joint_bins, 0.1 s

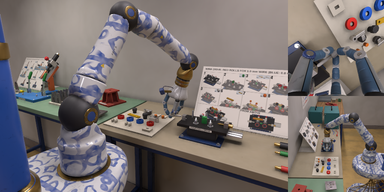R joints 3 30 -23 99 31 65 -71, 499 -87 67, -1 31 -95, 86 48 15, 11, tips 0 -15 146, 9 5 144, -13 7 145. Torso joints 502. Base. Camera -300 -450 389, 82 52 -26, 53 -85 -2

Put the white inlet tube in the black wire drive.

128 128 128 127 128 128 128 0 128 128 128 128 128 128 128 128 128 128 128 128 128
